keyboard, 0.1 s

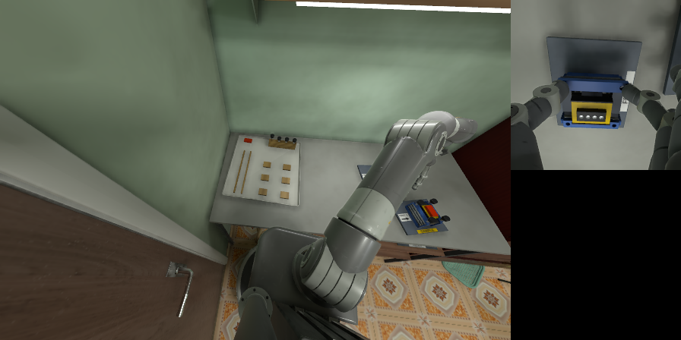R 741 733 463, 0 100 0, -3 0 -100, 67, tips 0 -46 176, 30 97 176, 0 44 178, -30 107 171. Base. Camera 834, 0 85 53, 100 0 0

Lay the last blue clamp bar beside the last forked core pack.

> w1 e1 x15
